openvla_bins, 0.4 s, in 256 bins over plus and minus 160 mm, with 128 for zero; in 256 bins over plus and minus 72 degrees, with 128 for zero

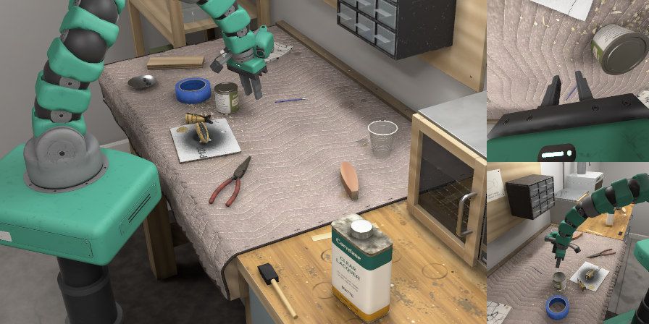R 27 -192 2011, 22 74 64, -69 -35 63, 29. Camera 980, -7 -85 -53

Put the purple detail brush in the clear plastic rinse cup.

165 111 158 131 162 145 55
